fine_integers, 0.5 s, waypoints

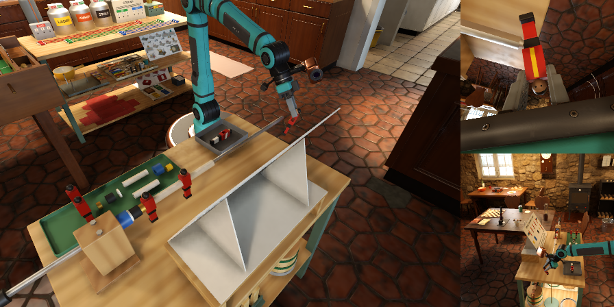R 565 404 146, 42 39 -82, -89 34 -30, 27. Base. Camera 1394 176 672, -75 -2 -66, -2 100 0
56521,40369,14634,-15274,20195,720,2670,0,0,0

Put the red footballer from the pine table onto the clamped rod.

53353,37945,14944,-9075,21512,3969,1370,1,-6,1
